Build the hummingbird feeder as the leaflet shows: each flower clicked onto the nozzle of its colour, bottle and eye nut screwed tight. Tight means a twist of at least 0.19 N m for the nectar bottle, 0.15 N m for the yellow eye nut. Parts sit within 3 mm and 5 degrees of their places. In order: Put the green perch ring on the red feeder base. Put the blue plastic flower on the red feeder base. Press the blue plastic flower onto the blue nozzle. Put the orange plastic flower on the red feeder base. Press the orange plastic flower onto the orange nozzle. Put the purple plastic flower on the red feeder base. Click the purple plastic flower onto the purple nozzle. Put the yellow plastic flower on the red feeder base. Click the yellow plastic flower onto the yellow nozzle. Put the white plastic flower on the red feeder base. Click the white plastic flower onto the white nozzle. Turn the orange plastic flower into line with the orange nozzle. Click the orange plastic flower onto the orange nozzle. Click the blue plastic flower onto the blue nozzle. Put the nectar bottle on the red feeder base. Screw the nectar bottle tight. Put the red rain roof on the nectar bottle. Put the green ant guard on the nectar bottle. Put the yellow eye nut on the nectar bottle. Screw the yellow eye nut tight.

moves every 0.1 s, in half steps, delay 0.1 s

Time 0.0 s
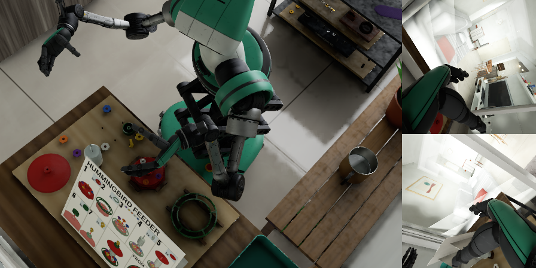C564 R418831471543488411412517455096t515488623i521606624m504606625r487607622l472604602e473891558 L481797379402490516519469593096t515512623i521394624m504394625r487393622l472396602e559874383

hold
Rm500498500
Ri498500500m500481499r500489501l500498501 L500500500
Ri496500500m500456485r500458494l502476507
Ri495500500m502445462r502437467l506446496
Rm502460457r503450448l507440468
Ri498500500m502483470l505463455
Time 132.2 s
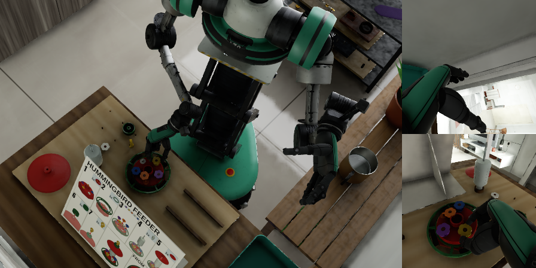C564 R498889411498583444400500503014t515526624i516566625m507545563r490543556l478542551e498853519 L577741340412490453458469585096t515512623i521394624m504394625r487393622l472396602e616821403

hold
hold
Rt501514497i501486496
Rt500505499i500495499
Rt500499500i500501500
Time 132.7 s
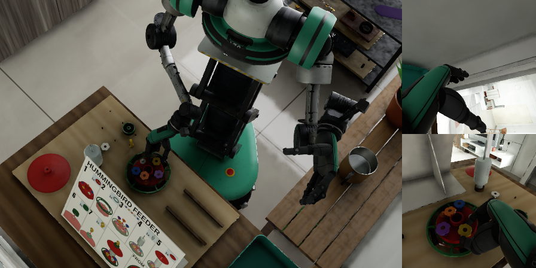C564 R498890411498583444400500503015t515525624i515566625m507545563r490543556l478542551e498853519 L577741340412490453458469585096t515512623i521394624m504394625r487393622l472396602e616821403

Rt500499500i501501500
Rt500499500i501502500
Rt500498500i500502500
R500498500t500497500i500503500
hold
Rt500499500i500502500m500499505r500499502l500500502
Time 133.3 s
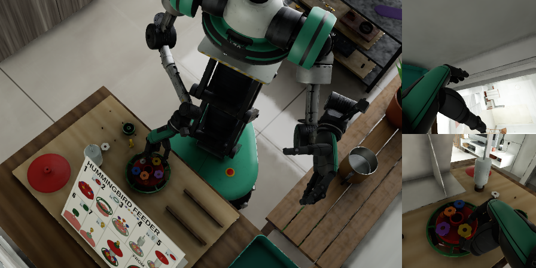C564 R498889411498583444400500503021t515521624i516570626m507545563r490543556l478542551e498853519 L577741340412490453458469585096t515512623i521394624m504394625r487393622l472396602e616821403

Rm500499506r500498506l501498505
Ri499501500m500500506r500498504l501496505
R500498500m499500506r500498506l501498505
R500494500502500498500m499500505r500499505l500500503
R502486500500498496500l500501503
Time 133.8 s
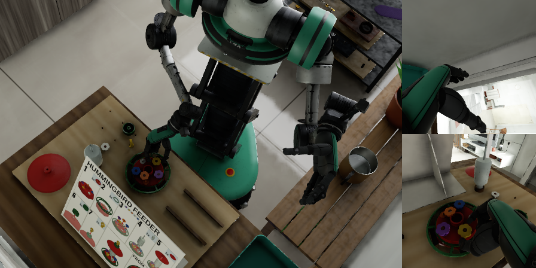C564 R498889411499583445400500503021t515521624i515572626m506543572r490540564l478539557e498853518 L577741340412490453458469585096t515512623i521394624m504394625r487393622l472396602e616821403

R506480501499496494500m500500502r500500502l500500502
R520482502497494490500r500500501
R532488501497492488500r500500501
R526500499497494490500
R512512497e496500500
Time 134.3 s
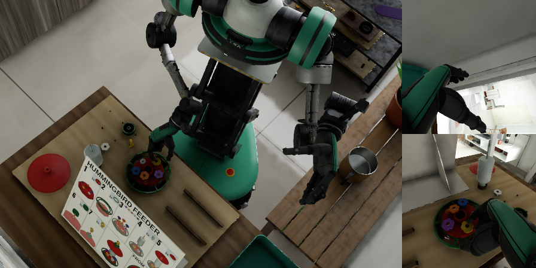C564 R504886411508582443400508498021t515521624i515572626m506543574r490540566l478539559e499853520 L577741340412490453458469585096t515512623i521394624m504394625r487393622l472396602e616821403

R502522496
R502528496
R503528494502498498500
R505524494i499502501
R504508498
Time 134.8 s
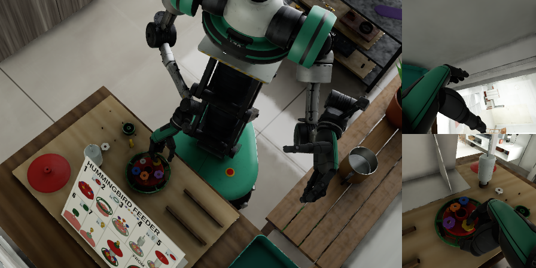C564 R503887411507581442400507498020t515521624i516570625m506543574r490540566l478539559e498853520 L577740341412490453458470586096t515512623i521394624m504394625r487393622l472396602e616821403

R502490502i499503501
R484492500502504502500
R468498499501508510500
R472514501501510514500i500499500
R486522503501508512500
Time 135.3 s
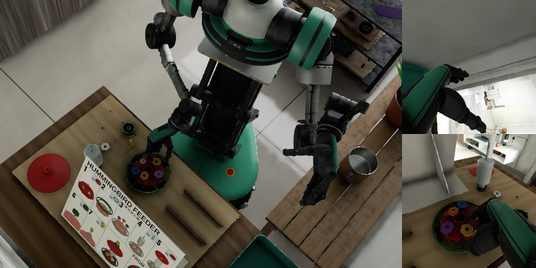C564 R500886411502582443400503501022t515521624i515573626m506543574r490540566l478539559e498853519 L577741340412490453458469585096t515512623i521394624m504394625r487393622l472396602e616821403

R496518502499504508500
hold
hold
hold
Rt500502500i500496500
Rt500505500i500494500
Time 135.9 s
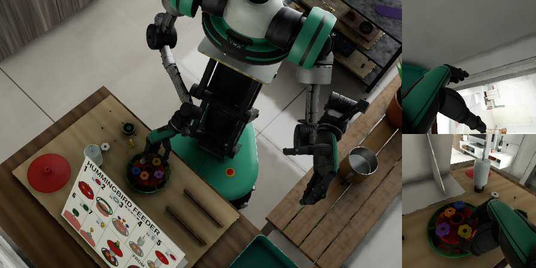C564 R498889411497582443400499504021t515522624i515572626m506543574r490540566l478539559e499853519 L577741340412490453458469585096t515512623i521394624m504394625r487393622l472396602e616821403

Ri500494500
Rt500499500i500493500
Ri500493500
Rt500506499i500494498
Rt501513497i502490496m500500497r500500497l501500498
